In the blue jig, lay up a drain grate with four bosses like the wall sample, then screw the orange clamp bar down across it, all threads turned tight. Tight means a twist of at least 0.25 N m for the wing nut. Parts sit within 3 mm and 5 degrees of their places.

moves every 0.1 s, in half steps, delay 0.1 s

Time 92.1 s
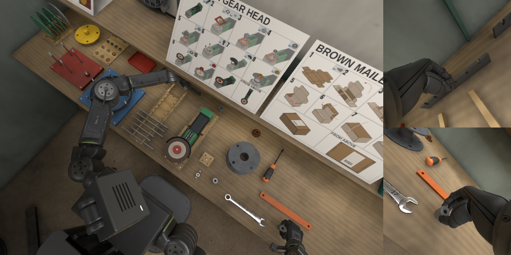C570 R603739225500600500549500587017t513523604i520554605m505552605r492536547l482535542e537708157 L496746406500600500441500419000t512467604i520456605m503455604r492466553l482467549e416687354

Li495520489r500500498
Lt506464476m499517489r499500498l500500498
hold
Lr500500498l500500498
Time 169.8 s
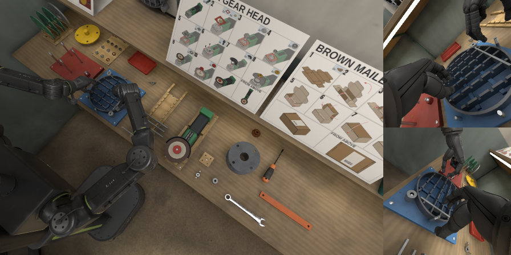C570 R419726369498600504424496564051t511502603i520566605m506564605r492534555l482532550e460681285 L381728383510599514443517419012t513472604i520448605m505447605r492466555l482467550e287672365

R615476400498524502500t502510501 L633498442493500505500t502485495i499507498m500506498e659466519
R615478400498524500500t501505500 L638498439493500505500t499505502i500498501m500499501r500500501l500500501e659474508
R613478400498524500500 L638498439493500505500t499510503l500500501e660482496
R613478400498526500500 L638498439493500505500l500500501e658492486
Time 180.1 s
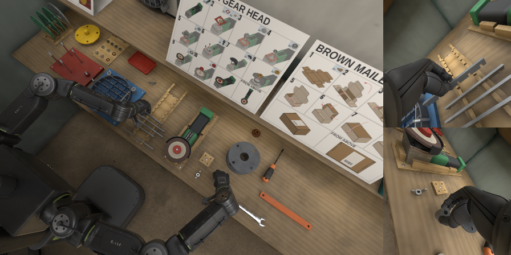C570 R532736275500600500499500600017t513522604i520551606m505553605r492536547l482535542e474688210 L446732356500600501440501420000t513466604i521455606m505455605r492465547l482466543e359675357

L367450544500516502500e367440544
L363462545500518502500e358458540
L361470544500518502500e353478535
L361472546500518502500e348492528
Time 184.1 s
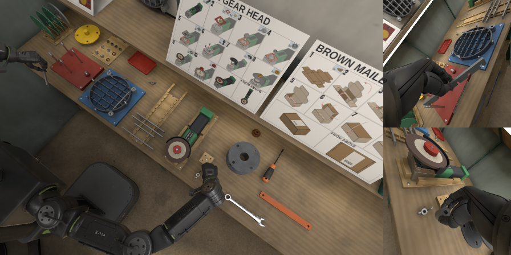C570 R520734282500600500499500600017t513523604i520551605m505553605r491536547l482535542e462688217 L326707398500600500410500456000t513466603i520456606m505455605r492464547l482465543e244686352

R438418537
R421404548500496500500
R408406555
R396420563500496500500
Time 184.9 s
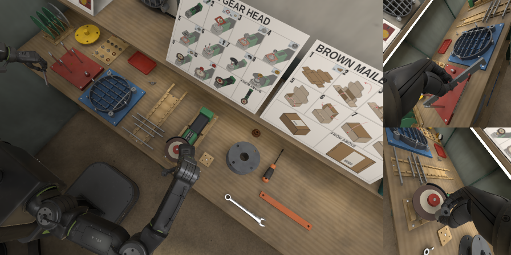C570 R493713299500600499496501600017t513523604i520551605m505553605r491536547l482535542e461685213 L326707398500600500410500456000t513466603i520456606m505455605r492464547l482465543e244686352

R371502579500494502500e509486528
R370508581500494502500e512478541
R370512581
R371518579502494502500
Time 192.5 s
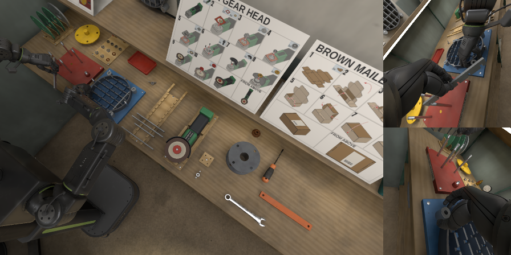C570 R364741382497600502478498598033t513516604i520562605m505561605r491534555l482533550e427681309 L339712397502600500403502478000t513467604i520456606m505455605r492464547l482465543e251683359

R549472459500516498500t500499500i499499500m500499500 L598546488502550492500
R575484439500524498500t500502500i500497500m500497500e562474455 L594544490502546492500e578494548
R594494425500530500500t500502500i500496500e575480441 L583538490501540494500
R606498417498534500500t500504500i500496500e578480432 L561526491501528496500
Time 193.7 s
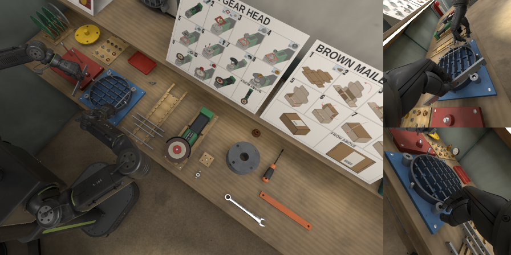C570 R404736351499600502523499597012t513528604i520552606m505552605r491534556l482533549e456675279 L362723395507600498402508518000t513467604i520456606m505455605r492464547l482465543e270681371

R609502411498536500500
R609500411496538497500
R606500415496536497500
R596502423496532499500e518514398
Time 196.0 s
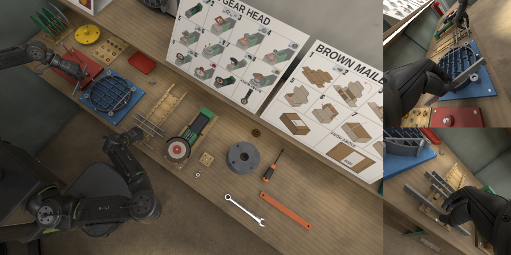C570 R436744326500600500557500582014t513526604i520553606m505553606r491534556l482533550e466681246 L362723395507600498402508518000t513467604i520456606m505455605r492464547l482465543e270681371

hold
Rt500501501i500496500m500496500
Rt500504501i500494500m500494500
Rt500504500i500494499m500494499 Li493525484
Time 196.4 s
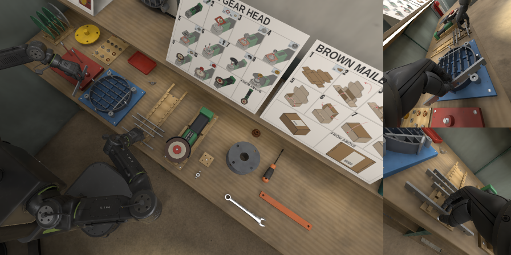C570 R436745326500600501557500582012t513526605i520551606m505551606r491534556l482533550e466682246 L362723395507600498402508518000t513467604i520456606m505455605r492464547l482465543e270681371

Rt500506500i500493500m500494500
Rt500506500i500494500m500494500
Ri500498500m500499500
Rt501508497i499493497m499495497r500500499
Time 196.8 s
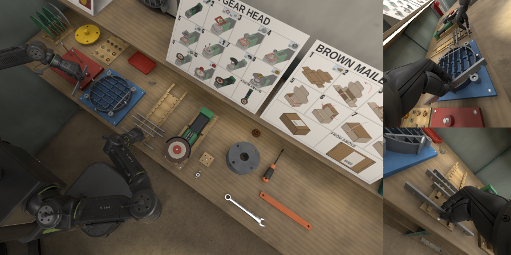C570 R436745326500600501557500582002t513531605i520545607m506546607r491534556l482533550e466682246 L362723395507600498402508518000t513467604i520457605m505456605r492464547l482465543e270681371

R498500498t503524488i496486493m499488492r500500497l500500498
Rt505536477i494480489m498482488
Rt506539474i495479488m498482488l501500498
Rr500500498l501501498
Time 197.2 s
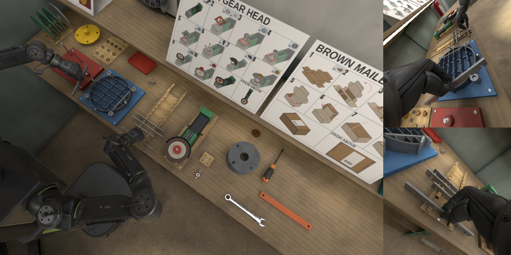C570 R436746327500600501557500582000t513533604i519544606m507544605r491534553l482533548e466682247 L362723395507600498402508518000t513467604i520457605m505456605r492464547l482465543e270681371

Rt506537475r500500498
Rt506536476r500500498l500500498
Rr500500498l500500498
hold
Rr500500498l500500498
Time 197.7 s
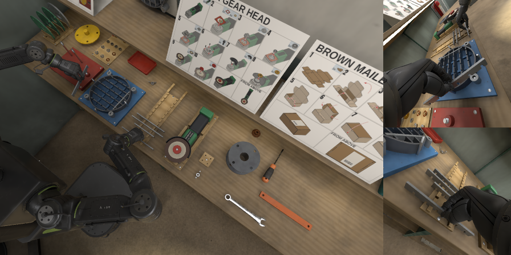C570 R436746327500600501557500582000t512533604i520544606m505544605r492534551l482534545e466682247 L362723395507600498402508518000t513467604i520457605m505456605r492464547l482465543e270681371

hold
R498494498
R498476500r500501498l500501499
R497458504500496500500
R493450527500484498500e495470513 L498496498
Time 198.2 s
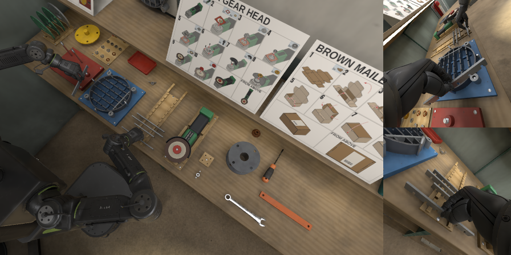C570 R436744327500600500557500582000t512533604i520544606m505544605r492534548l482534543e466682246 L362723395507600498402508518000t513467604i520457605m505456605r492464547l482465543e270681371

R489454555502472498500
R486460583502460498500
R483464597502454500500
R482464604504450501500
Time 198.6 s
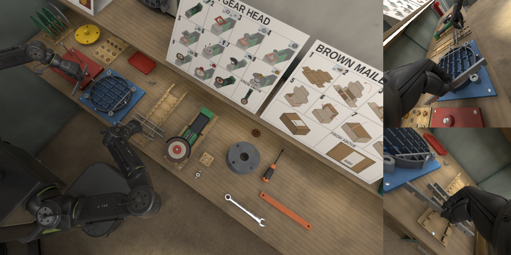C570 R435737335500600501544499590000t512533604i520544606m505544605r492535547l482535543e465678250 L362723395507600498402507518000t513467604i520457605m505456605r492464547l482465543e270681371

R482464604504448501500
R481466606504446499500e480482572
R481466606504446499500e478486573
R481466606506446499500e473490578
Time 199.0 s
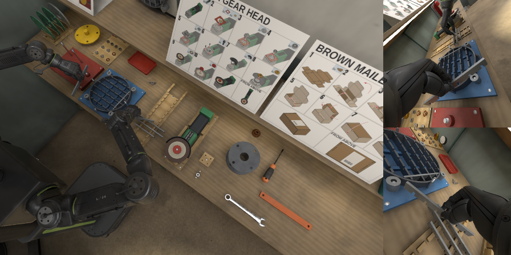C570 R432732352500600501517499599000t512533604i520544606m505544605r492535547l482535543e463675261 L362723395507600498402507518000t513467604i520457605m505456605r492464547l482465543e270681371

R480468604506446501500
R472472594506446501500
R464480581506448501500
R451490562506448501500
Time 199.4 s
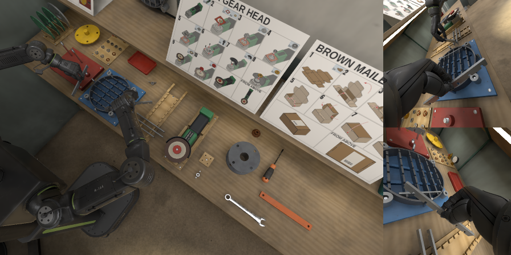C570 R428728369499600502487497599000t512533604i520544606m505544605r492535547l482535543e458674273 L362723395507600498402507518000t513467604i520457605m505456605r492464547l482465543e270681371

R440500545504448501500
R434508534504446501500
R431512529504446501500
R431516529504448503500 Lt507465479i493524485
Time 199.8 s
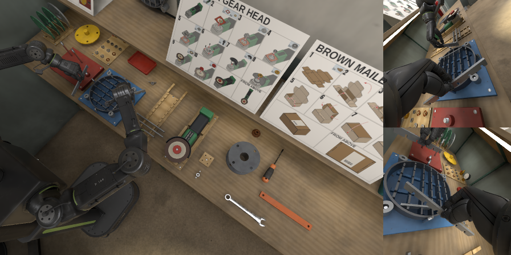C570 R419728377498600504460496591000t512533604i520544606m505544605r492535547l482535543e454679282 L362723395507600498402508518000t513467604i520457605m505456605r492464547l482465543e270681370

R429520529504448503500e463544556
R430522527504448503500e455544563
R430522527504448503500e449540561
R432522527504448503500
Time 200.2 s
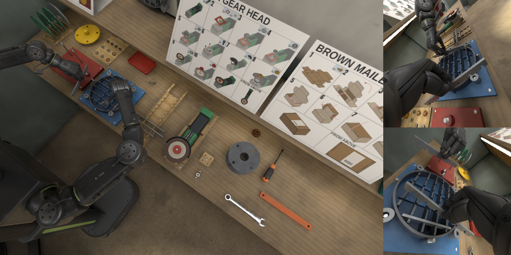C570 R408731382495600504435494576000t512533604i520544606m505544605r492535547l482535543e449685291 L362723395507600498402508518000t513468604i520457605m505456605r492464547l482465543e270681371

R436518524504452503500
R454512516504466501500
R474506507
hold
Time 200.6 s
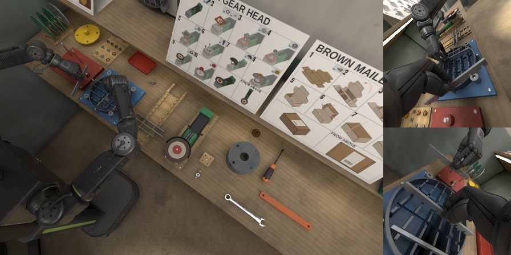C570 R398735386493600504419492558000t512533604i520544606m505544605r492535547l482535543e441691300 L362723395507600498402508518000t513468604i520457605m505456605r492464547l482465543e270681370

R498498498500498500500
R501498496
hold
R499498496
R496504497
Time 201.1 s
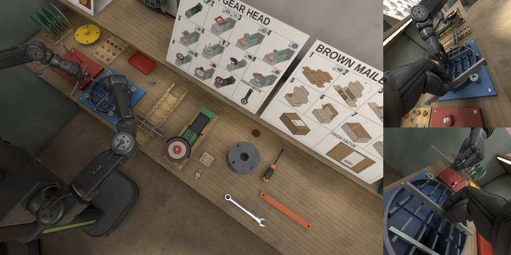C570 R398735386493600504418492557000t512533604i520544606m505544605r492535547l482535543e439692301 L362723395507600498402508518000t513468604i520457605m505456605r492464547l482465543e270681371

R494510497498502498500
R497514493
R502514490
R506512491
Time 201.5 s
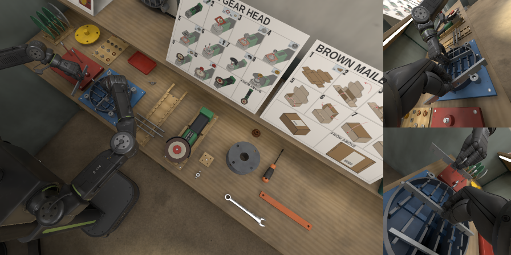C570 R397737386494600503418494557000t512533604i520544606m505544605r492535547l482535543e439692301 L362723395507600498402508518000t513468604i520457605m505456605r492464547l482465543e270681371

R505510493
R503510494
R501512496
R501514496
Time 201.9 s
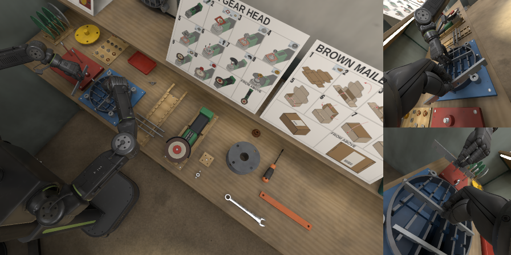C570 R398739385494600503418494557000t512533604i520544606m505544605r492535547l482535543e440693301 L362723395507600498402508518000t513468604i520457605m505456605r492464547l482465543e270681371

R501518496
hold
hold
R499502496
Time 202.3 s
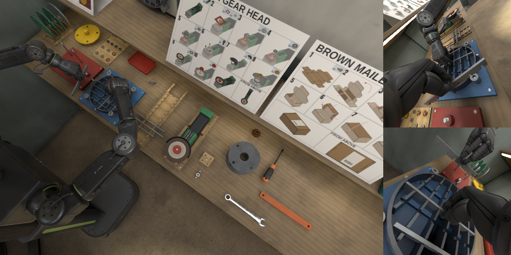C570 R398741385494600503418494557000t512533604i520544606m505544605r492535547l482535543e440695301 L362723395507600498402508518000t513468604i520457605m505456605r492464547l482465543e270681370

Ri494478487m499482489r500501499
hold
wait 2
Rt503521491i497488495m499491495
R501500496t500501500i499500500m500499500
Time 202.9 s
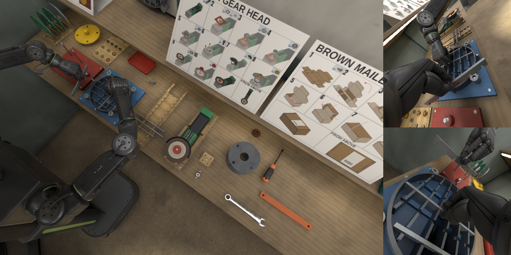C570 R398741385494600503419494558000t512533604i520544606m505544605r492536547l482535543e440695301 L362723395507600498402508518000t513468604i520457605m505456605r492464547l482465543e270681371

Rt500499500i499501500m500501500
R501498494t500499500i500502500m500502500
Rt500499499i500502499m500502499
R503496494t500498500i500503500m500502500
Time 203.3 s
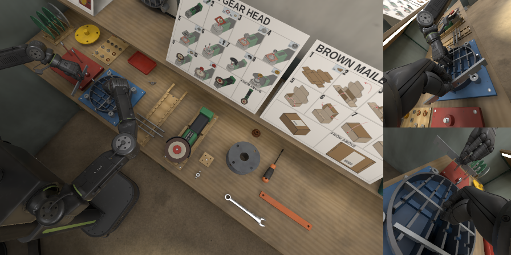C570 R398741385494600503418494558003t512530604i520546606m504546605r492536547l482535543e440695301 L362723395507600498402508518000t513468604i520457605m505456605r492464547l482465543e270681371

Rt500494500i500508500m501506500r500500501l500500501
R503492496t501496500i500508499r500499505l501499505 L505498497
R503476494500502500500i500507499r500499504 L524508494500510500500
R508458491500506500500i500505499l500499502e510472492 L544520494498522498500
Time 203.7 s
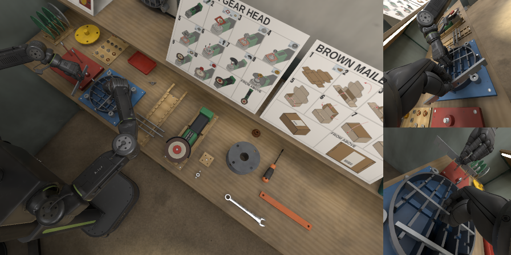C570 R398741385494600503418494557013t512526604i520552605m505551605r492535549l482534545e440695300 L362723395507600498402508518000t513468604i520457605m505456605r492464547l482465543e270681371

R522452480500520500500i500503500r500498503l500500501 L565530492498532498500
R539454469500532500500i500499501l500500501 L579536491499538496500
R553460459500544500500i500497501 L585538490499542496500
R557462456498548500500r500500501l500500501 L585538490499542494500
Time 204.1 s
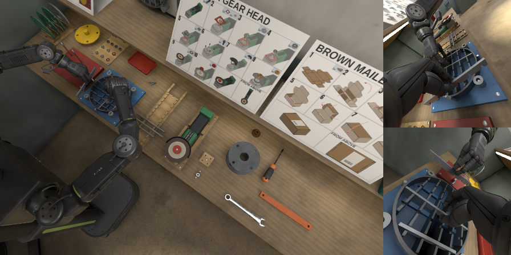C570 R401735383495600503423494564016t513526604i520556605m505553605r492533553l482533548e444690297 L371727395508600496405509531000t513468604i520457605m505456605r492464547l482465543e279683374

R558466454498550498500i500498500r500501501l500500501 L577536491499538494500e604526520
R558470454498550498500l500500501 L567530491499534496500e593520512
R558478454498550500500r500501501 L544520492
R558486454498552500500e529456443 L524510494500512498500
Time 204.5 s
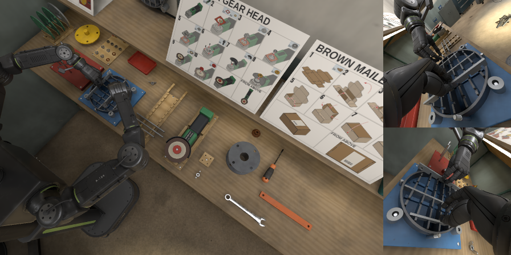C570 R409730377497600504441495580015t513526604i520553605m505553605r492533554l482533549e452682287 L382732394509599493414511549000t513468604i520457605m505456605r492464547l482465543e295687378

R560496455498552500500r500500501l501499501e525460446
R558502454498552500500
R558508454498550500500
R560514455498550500500
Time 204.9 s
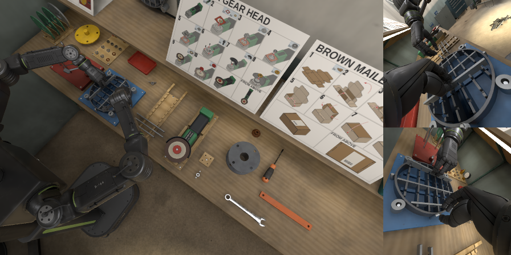C570 R420728370498600504469496595015t513526604i520553605m505553605r492533555l482533550e457676277 L387734393510599492418512556000t513468604i520457605m505456605r492464547l482465543e299688378

R559516457498552500500
R559516457498552502500
R557516456498552502500
R558516454496552499500e511496465
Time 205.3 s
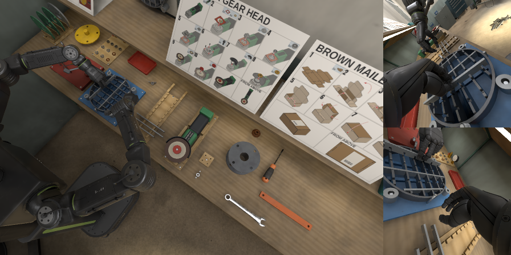C570 R430731363499600503496497600015t513526604i520553605m505553605r492533555l483532550e460674269 L387735393510599492418512556000t513468604i520457605m505456605r492464547l482465543e299688378

R560516455496550499500e510498467
R559514457498550500500e510502469
R559516457498552500500e510504471
R557516456498552500500e507504477
